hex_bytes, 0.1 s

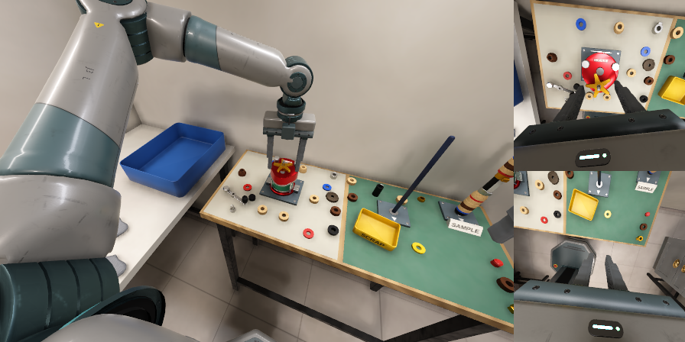R 388 271 149, 0 100 0, 93 0 -37, 29. L 82 397 460, 0 100 0, 99 0 -15, 72. Base. Camera 1318, 0 68 74, 100 0 0

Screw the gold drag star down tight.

800800800800800800C6880480A8017F47FC5686F8800800800
